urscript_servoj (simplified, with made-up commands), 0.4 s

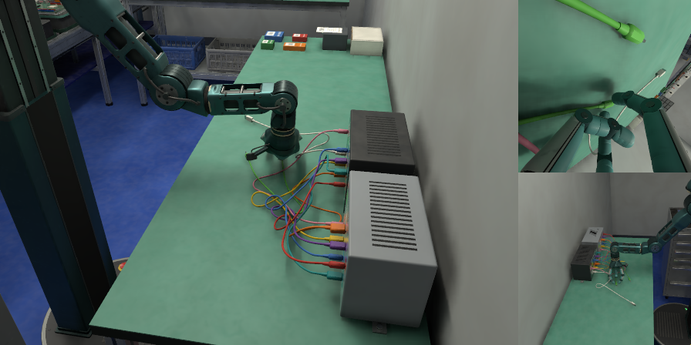R joints -4 31 63 6 -94 -94, 529 152 861, -11 71 -69, -11 69 72, 32, tips 0 29 107, 19 11 152, -19 11 152. Torso joints 730. Base. Camera 660 -893 1488, -15 82 -56, 98 18 -1
servoj([-0.0780, 0.5392, 1.0966, 0.1059, -1.6451, -1.6413])
rq_move(200)
set_thumb([0.000, 0.029, 0.107])
set_index([0.019, 0.011, 0.152])
set_middle([-0.019, 0.011, 0.152])
set_torso([0.730])
set_base([0.000, 0.000, 0.0000])

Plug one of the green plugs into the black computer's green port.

servoj([-0.0787, 0.5391, 1.0922, 0.1042, -1.6393, -1.6403])
rq_move(220)
set_thumb([0.000, 0.029, 0.106])
set_index([0.007, 0.004, 0.151])
set_middle([-0.007, 0.004, 0.151])
set_base([0.000, 0.000, -0.0003])
